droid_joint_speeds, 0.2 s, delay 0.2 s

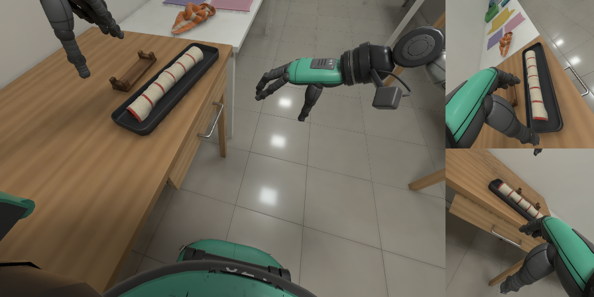R joints 62 51 -52 111 98 -57 -31, 474 -48 952, 7 29 -96, 21 93 29, 96, tips 15 -12 123, 21 102 125, 4 106 126, -13 107 122, -28 104 102. L joints 58 97 -22 135 86 -75 44, 414 298 1092, 8 -1 -100, -100 0 -8, 96, tips 15 12 123, 21 -101 126, 4 -106 125, -12 -107 122, -28 -104 102. Torso joints 222. Base. Head 11 49. Camera 139 16 1258, 53 13 -84, 20 -98 -3

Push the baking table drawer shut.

[0.03, 0.11, 0.06, 0.09, 0.06, -0.07, 0.08, 0.00, 0.000, 0.000, 0.000, 0.000, 0.000, 0.000, 0.000, 0.000, 0.000, 0.000, 0.000, 0.000, 0.000, 0.000, 0.000, 0.01, -0.05, 0.05, 0.00, 0.00, -0.07, 0.01, 0.00, 0.000, 0.000, 0.000, 0.000, 0.000, 0.000, 0.000, 0.000, 0.000, 0.000, 0.000, 0.000, 0.000, 0.000, 0.000, 0.000, 0.000, 0.000, 0.00, 0.00, 0.00]
